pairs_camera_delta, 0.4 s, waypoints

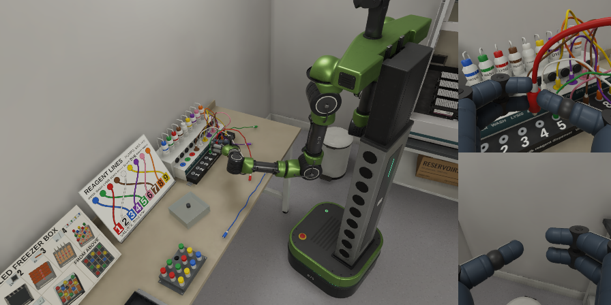R 825 -447 2197, 22 -61 76, 97 3 -26, 22, tips 0 -20 130, 12 19 131, -12 19 131. L -70 -58 1769, -67 -41 61, 73 -26 63, 4, tips 0 11 125, 12 -10 129, -12 -11 130. Base. Camera 2121, -7 -74 -67

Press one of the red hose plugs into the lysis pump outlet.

R: position x=+0 y=+0 z=+0 rotation rx=+0.0 ry=+0.0 rz=+0.0 grip=+1 thumb thumb_x=+0 thumb_y=+0 thumb_z=+0 index index_x=+0 index_y=+0 index_z=+0 middle middle_x=+0 middle_y=+0 middle_z=+0 | L: position x=-88 y=+49 z=+7 rotation rx=+6.5 ry=+0.6 rz=-9.3 grip=-4 thumb thumb_x=+0 thumb_y=-17 thumb_z=-12 index index_x=+0 index_y=+15 index_z=-9 middle middle_x=+0 middle_y=+18 middle_z=-11 | base forward=+0 left=+0 turn_left=+0.0
